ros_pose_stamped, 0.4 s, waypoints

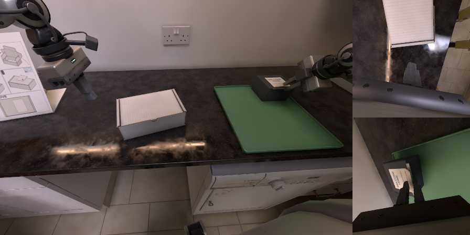R 445 -582 97, 56 -12 -82, -80 16 -58, 12. L 504 143 148, 0 -14 -99, -96 29 -5, 0. Base. Head -15 46. Camera 118 -21 390, 67 -18 -72, -26 -96 0
right_pose: {position: {x: 0.4450, y: -0.5825, z: 0.0969}, orientation: {x: -0.603, y: 0.739, z: -0.235, w: 0.190}}
right_gripper: {position: 0.0123}
left_pose: {position: {x: 0.5037, y: 0.1435, z: 0.1477}, orientation: {x: 0.595, y: -0.801, z: 0.059, w: 0.041}}
left_gripper: {position: 0.0000}
base: {forward: 0.0000, left: 0.0000, turn_left: 0.000}
head: {pan: -0.267, tilt: 0.801}

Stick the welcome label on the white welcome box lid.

right_pose: {position: {x: 0.4488, y: -0.5836, z: 0.1037}, orientation: {x: -0.602, y: 0.739, z: -0.235, w: 0.190}}
right_gripper: {position: 0.0004}
left_pose: {position: {x: 0.5038, y: 0.1431, z: 0.1469}, orientation: {x: 0.595, y: -0.800, z: 0.061, w: 0.041}}
base: {forward: 0.0001, left: 0.0000, turn_left: 0.000}
head: {pan: -0.265, tilt: 0.800}
